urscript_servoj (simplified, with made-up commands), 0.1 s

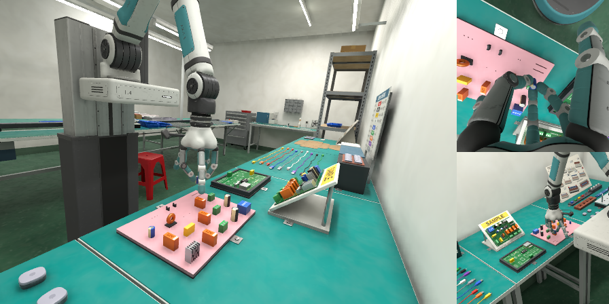R joints 8 41 117 0 22 -70, 503 -64 66, 0 0 -100, 48 88 0, 10, tips 0 -12 146, 99 -32 140, 8 11 146, -8 11 146, -98 -32 141. Torso joints 781. Base. Camera 850 -523 275, -47 86 -22, 86 50 9
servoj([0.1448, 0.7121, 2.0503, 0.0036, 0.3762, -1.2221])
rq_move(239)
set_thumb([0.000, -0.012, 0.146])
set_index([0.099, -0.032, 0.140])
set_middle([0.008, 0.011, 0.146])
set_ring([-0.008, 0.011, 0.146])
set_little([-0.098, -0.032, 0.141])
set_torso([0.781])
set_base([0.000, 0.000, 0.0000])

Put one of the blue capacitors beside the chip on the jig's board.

servoj([0.0654, 0.7184, 2.0350, -0.0017, 0.3862, -0.7626])
rq_move(255)
set_thumb([0.000, -0.009, 0.144])
set_middle([0.007, 0.009, 0.144])
set_ring([-0.006, 0.008, 0.145])
set_little([-0.097, -0.032, 0.141])
set_base([0.000, 0.000, -0.0002])
